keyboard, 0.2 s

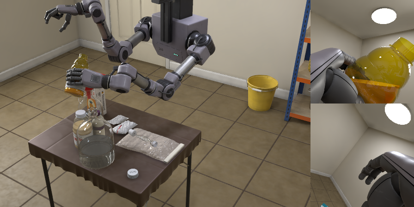R -509 608 1843, -61 77 -15, -75 -63 -20, 63, tips 15 8 125, 24 86 125, 5 86 125, -11 40 66, -27 38 59. L -368 764 1569, -79 36 49, 59 66 47, 81, tips 15 8 124, 24 -91 127, 5 -87 128, -15 -89 122, -37 -90 109. Base. Camera 1146, 0 50 87, 100 1 0

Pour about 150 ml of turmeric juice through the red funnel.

L> a10 f12 w9 k6 q2 j2 x15
